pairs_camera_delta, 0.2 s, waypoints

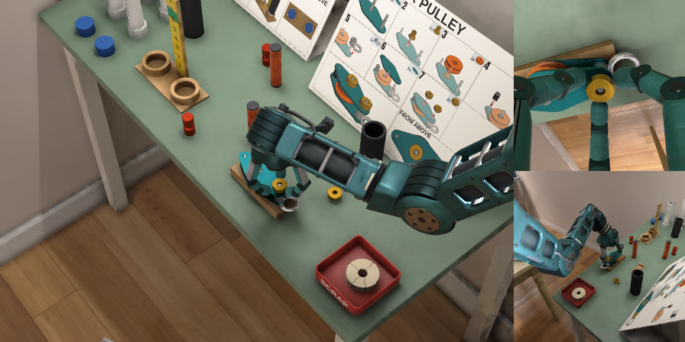R 40 23 1548, 3 61 79, -13 79 -60, 32, tips 0 -24 152, 21 12 152, -21 12 152. Base. Camera 1316, -3 -60 -80

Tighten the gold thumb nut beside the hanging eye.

position x=+1 y=+0 z=+0 rotation rx=-0.7 ry=-14.8 rz=-19.5 grip=-5 thumb thumb_x=+0 thumb_y=+3 thumb_z=+1 index index_x=-2 index_y=-1 index_z=+1 middle middle_x=+4 middle_y=-2 middle_z=+0 | base forward=+0 left=+0 turn_left=+0.0
